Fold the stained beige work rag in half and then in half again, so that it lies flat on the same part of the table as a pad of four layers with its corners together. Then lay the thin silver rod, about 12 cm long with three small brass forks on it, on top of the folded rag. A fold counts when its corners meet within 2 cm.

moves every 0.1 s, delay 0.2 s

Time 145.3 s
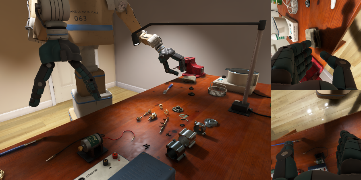C520 R440550386499600500588501548156t500404681i543593684m514593684r486593684l457593684e393500452 L574564543566571473435571527028t500528680i543475683m514475683r486475683l457475683e507510641

R489500509497500498500 L505493493504500509500
R484499513496500498500 L507491490505500513500
R479500518495500497500 L508489488506500516500
R476500521494500496500 L508489488507500517500
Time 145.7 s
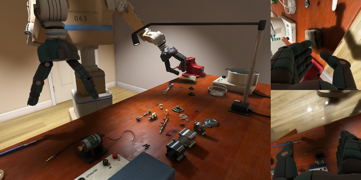C520 R435550390501600496588501548156t500404681i543593684m514593684r486593684l457593684e387508457 L576562540556580477426560530028t500528680i543475683m514475683r486475683l457475683e520504637

R474500523494500496500 L508489489507500516500
R473501523494500496500 L508490489507500516500
R472501523494500497500 L508493490507500517500
R473501523494500497500 L509496490507500517500
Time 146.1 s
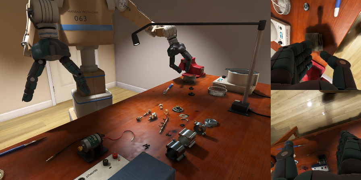C520 R425550400508599485588500548156t500404681i543593684m514593684r486593684l457593684e373521467 L580559536534593487414536535028t500528680i543475683m514475683r486475683l457475683e535497625

R474501523494500496500 L509498491506500516500
R473501523494500496500 L509498491506500516500
R473501522494500497500 L509498492507500516500
R473501522494500497500 L509499491507500516500
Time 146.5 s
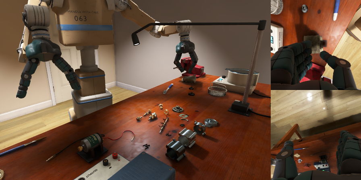C520 R414551409513596475588500548156t500404681i543593684m514593684r486593684l457593684e358530479 L584558532508600497408508538028t500528680i543475683m514475683r486475683l457475683e541499608

R474501523494500496500 L509500491507500516500
R474501522494500496500 L509500492507500515500
R478501518495500497500 L507502493506500512500
R483500514496500498500 L505505495505500509500
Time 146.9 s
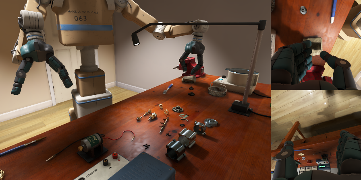C520 R404551418518593467588500548156t500404681i543593684m514593684r486593684l457593684e345533489 L588559528484599506409483537028t500528680i543475683m514475683r486475683l457475683e544501591

R488500510497500498500 L503508498504500505500
R492500507498500499500 L500510500502500501500
R495499504 L497510503501500499500
L496508504
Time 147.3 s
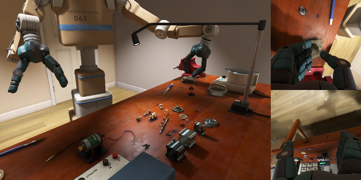C520 R397552423521590461588501548156t500404681i543593684m514593684r486593684l457593684e331533500 L590562526471595512412468536028t500528680i543475683m514475683r486475683l457475683e545498572

L497506503
L497503501
hold
L498495501499500499500
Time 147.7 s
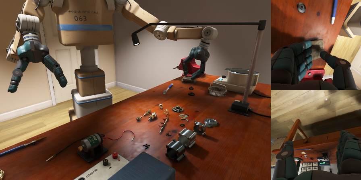C520 R397552424521590461588501548156t500404681i543593684m514593684r486593684l457593684e330532500 L589566527471595512412469536028t500528680i543475683m514475683r486475683l457475683e544500573

L498488502499500498500
L498481503499500497500
L498478504497500494500
L498479505495500491500
